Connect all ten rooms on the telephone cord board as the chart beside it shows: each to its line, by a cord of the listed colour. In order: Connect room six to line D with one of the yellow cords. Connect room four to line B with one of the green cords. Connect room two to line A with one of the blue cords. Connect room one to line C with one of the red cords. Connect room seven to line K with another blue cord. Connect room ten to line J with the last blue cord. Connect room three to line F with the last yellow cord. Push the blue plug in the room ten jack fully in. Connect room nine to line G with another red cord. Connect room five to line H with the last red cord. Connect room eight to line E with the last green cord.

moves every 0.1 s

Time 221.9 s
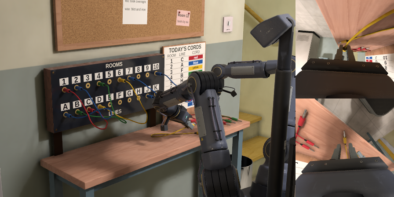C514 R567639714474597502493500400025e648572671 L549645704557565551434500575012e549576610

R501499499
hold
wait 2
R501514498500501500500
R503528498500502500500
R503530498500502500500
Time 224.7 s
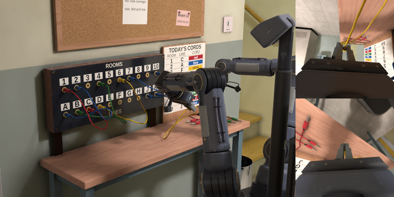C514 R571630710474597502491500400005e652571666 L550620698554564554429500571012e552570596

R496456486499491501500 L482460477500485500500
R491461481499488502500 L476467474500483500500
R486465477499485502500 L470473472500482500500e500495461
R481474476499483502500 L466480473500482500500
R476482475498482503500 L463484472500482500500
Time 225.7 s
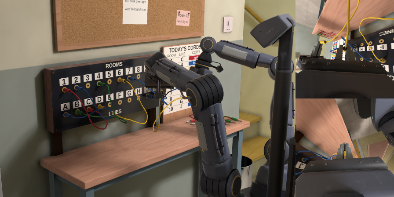C514 R547607685471594480548496412005e636573676 L513596669509564577401500512013e541571554

R465502472498482504500 L457490469499481500500
R466502473499482503500 L458490470500482501500e480515475
R466502473499482503500 L458490469500482501500e486513479
R466502473498483503500 L459490468500481500500e494509485
R466503472498483503500 L458490469500481500500e499505489
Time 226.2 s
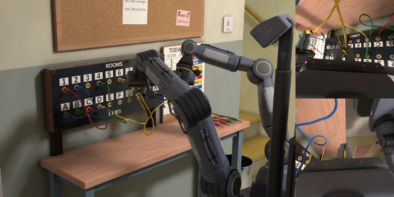C514 R527608670475591468575497434005e616578682 L489591652482564575403500476012e532578541

R466503473498483504500 L460492473499482500500
R468502474498483503500 L461494478499482500500
R475502479499486502500 L463498487500483501500
R482501485499490502500 L466503497500484501500
R492500493 L469507510500484500500
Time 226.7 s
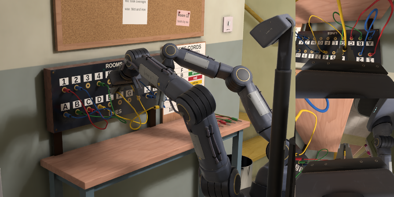C514 R511610658482589459591499458005e595585680 L467590642459564565416500446012e536575545

R499499499500499501500 L472511519500485500500
L478510519500488501500
L484508514500492501500
R501500499 L492504507500496501500
hold
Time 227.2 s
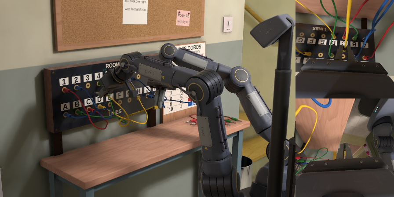C514 R510610657481589459591500459005e594585679 L455595650447564555428499431012e545568566

hold
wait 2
L501499500
hold
R502499500
hold
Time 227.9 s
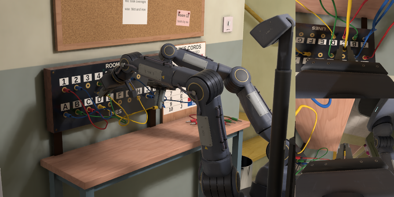C514 R510610657481589459591500459005e595585680 L455595650447564555428499431012e545568566

hold
R501499500
hold
L500497502
L496494506501500500500
L492491510
L487487514
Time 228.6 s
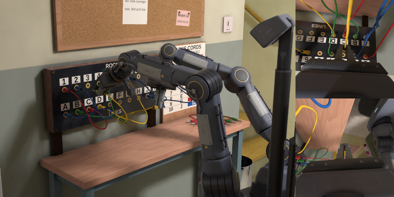C514 R511610658481589459591500459005e595585680 L453593653447564556428500431012e544568571

L486488516501500501500
L489494514
L491497510
L492498509
L492498509
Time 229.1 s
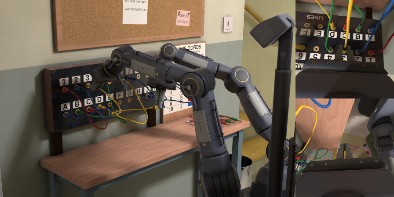C514 R511610658481589459591500459005e595585680 L447590660447563556428500431012e541569583

L491499510
L491499510
L490499511
L489499511501499501500
L491499509
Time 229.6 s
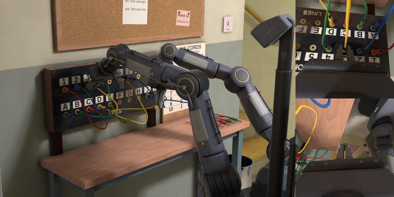C514 R511609657481589459591500459005e594585680 L443590664447564556428500431012e537571590

L491499509
hold
hold
hold
L497499503501499501500
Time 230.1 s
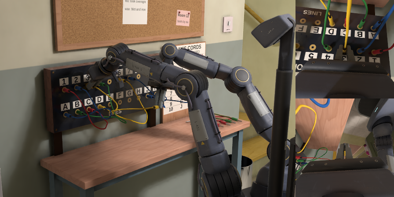C514 R511609657481589459591500459005e594585680 L443589664448565555428501431012e536572591

L501499499501500500514
L501499498500500500500e504499501
L501499499e503500503
hold
hold
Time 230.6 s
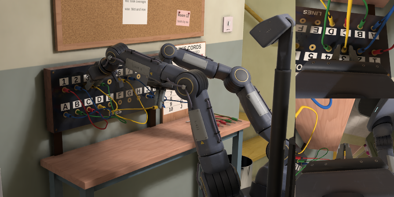C514 R510610658481589459591500459005e595585680 L442590664448565555428501431026e537571591

hold
L503499498
L508497493
L514495487
L522492479500503500500
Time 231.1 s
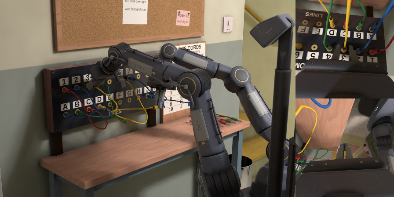C514 R511610658482589459591500459005e595585680 L446589661448565555428501431026e540570587

L529491473500506500500
L532492471500511500500
L532495476499515500507
L531500481498517500500
L531505485498518500500
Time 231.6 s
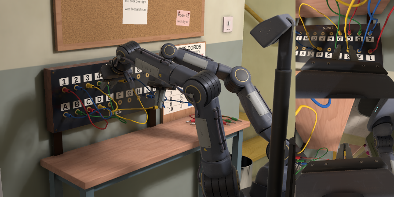C514 R511610657481589459591500459005e595585680 L461586648461565565414500448026e542569561

L530508488497518499500
L529510491496518499500
L530511493496518500500
L530511492497518500500
L529511492497517499500
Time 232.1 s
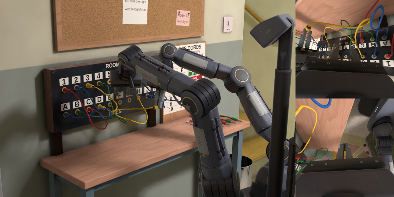C514 R511610658481589459591500459005e595585680 L477592643484570570402498480033e539573548

L529512492496517499500
L528512492496517500500
L528512493496518500500e495505491
L528511494496518500500e495504495
L528511497496517500500
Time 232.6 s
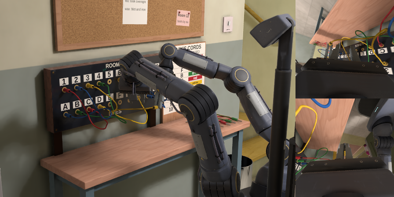C514 R510610657481589459591500459005e595585680 L492599638508575566401498514033e537575542

L527510502496517500500
L525508507496517499500
L520505509497514499500
L515503509498510500500
L508501505
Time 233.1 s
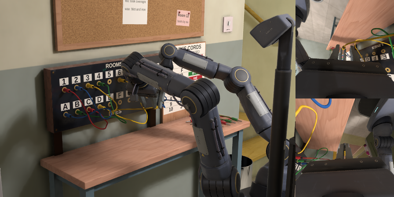C514 R511610658481589459591500459005e594585680 L503603642525578557408500540033e539572550

L503500501500501500500
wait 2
L501499500
hold
L503502504
L506507512
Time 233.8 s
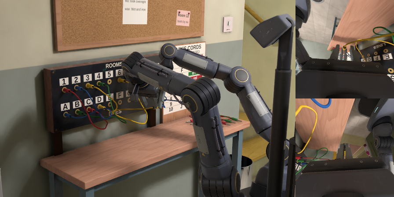C514 R511610657481589459591500459005e595585680 L504603643526578557409500541033e540572551

L509511518
L510512519
L508509514
hold
L502500501
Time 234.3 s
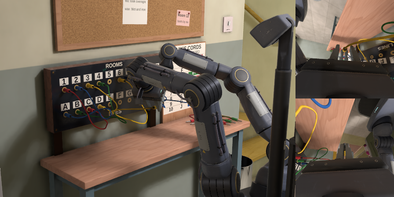C514 R511610658481589459591500459005e595585680 L507609651526578557409500541033e542570557

L501499500500501500467
hold
hold
hold
hold
